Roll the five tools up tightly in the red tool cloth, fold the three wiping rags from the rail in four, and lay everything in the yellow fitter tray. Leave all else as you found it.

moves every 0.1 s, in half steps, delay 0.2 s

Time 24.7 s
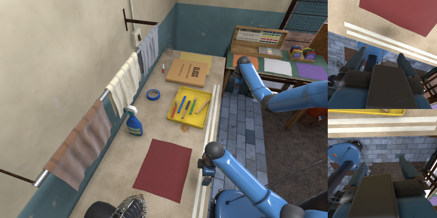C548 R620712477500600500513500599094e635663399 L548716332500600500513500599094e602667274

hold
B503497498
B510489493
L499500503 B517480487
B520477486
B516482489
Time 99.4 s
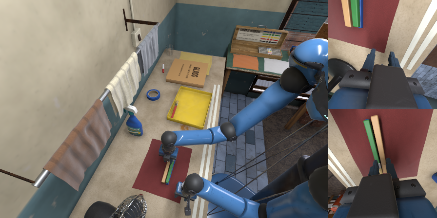C548 R505737361500600500404500528024e582689376 L519742312483599505594517472040e601704283

R510498564
R511500574502502499500
R511500581
R514500588
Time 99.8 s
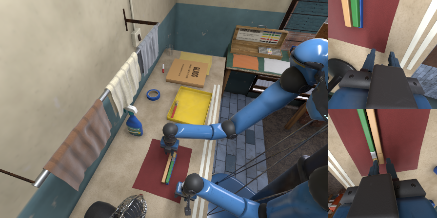C548 R507737375500600500404500529024e585691382 L519742313483599505594517472040e601704283

R513500593
R513500597
R514500601
R517500604
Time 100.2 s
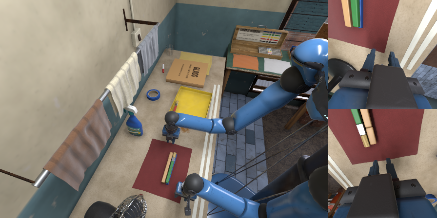C548 R509737395500600500404500529024e588693389 L519742313483599505594517472040e601704283

R515500605
R515500605
R515500603
R513500599
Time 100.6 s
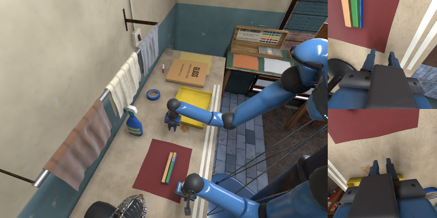C548 R513737419500600500404500529024e589692398 L519742313483598505594517472040e601704283

R513500597
R513500593
R513500586
R511500581501502502500
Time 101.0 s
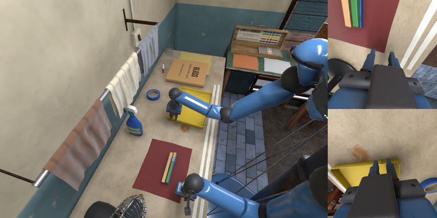C548 R516737438500600500404500529024e588691405 L519742313483598505594517472040e601704283

R509500573
R509500563
R508500554
R506500542
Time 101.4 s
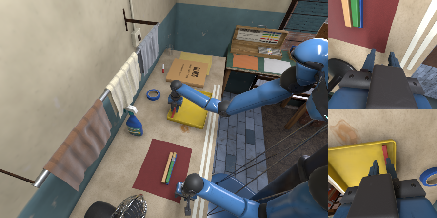C548 R518737457499600500405500530024e586686415 L519742313483598505594517472040e601704283

R503500533
R503504522
R503506516
R503508514
